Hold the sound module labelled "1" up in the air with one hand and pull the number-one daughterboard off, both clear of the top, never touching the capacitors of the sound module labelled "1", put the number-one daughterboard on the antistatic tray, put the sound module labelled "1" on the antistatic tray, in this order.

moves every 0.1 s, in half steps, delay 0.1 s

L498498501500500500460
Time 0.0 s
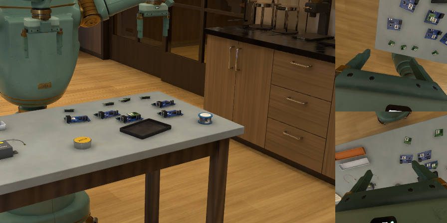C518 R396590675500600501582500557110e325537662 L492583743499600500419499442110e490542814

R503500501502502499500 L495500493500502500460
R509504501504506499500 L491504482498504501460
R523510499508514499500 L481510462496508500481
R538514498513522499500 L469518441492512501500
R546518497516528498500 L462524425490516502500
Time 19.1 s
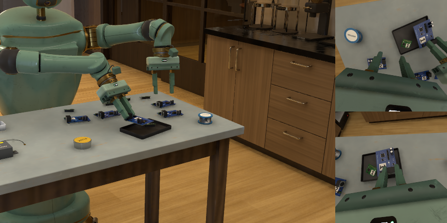C518 R474636647555571455436500423020e373593663 L504623675505597478403500476048e490578757

R498524501e503506501
R498518501e503496501
R499512503e505494502
R501506502e503494503
hold
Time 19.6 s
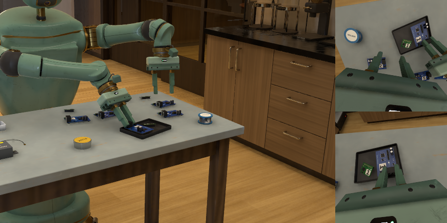C518 R474643646554570454435500424020e373595664 L504622675505597478403500476048e490578757

hold
hold
R498498501500500500510
hold
hold
hold
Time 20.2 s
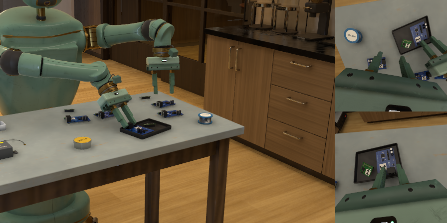C518 R474643646554570454435500424030e374594664 L504622675505597478403500476048e490577757

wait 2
R499494503
R497484503
R495468504
R491452505
R487436511
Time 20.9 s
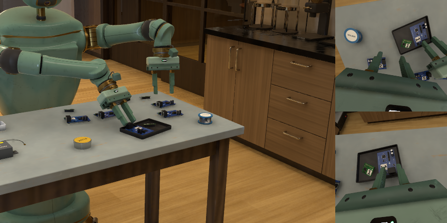C518 R474640647554570454435500424030e373592664 L504623675505597478403500476048e490577757

R481422516
R477416518501500502540 L498498501500500500532
R478420519501500502540
R481434516500500500540
R487456511500500500540
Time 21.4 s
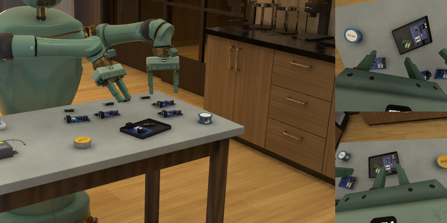C518 R469619651554570454435500424030e369579662 L504622675505597478403500476080e490577757

R494476507500500500540
R497490503500502500540
R498496501500500500540
R498498501500500500511
hold
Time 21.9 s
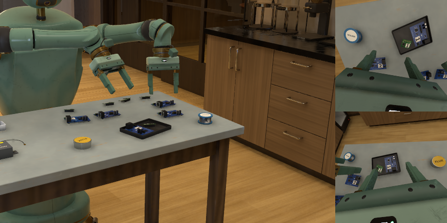C518 R467613653554570454435500424079e367575662 L504623675505597478403500476080e490577757

hold
hold
hold
hold
hold
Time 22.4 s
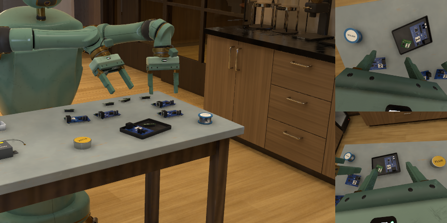C518 R467613652554570454435500424080e367575662 L504622675505597478403500476080e490577757

hold
hold
hold
hold
hold
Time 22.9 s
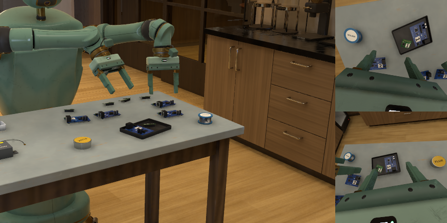C518 R467613652554570454435500424080e367575662 L504622675505597478403500476080e490577757

done
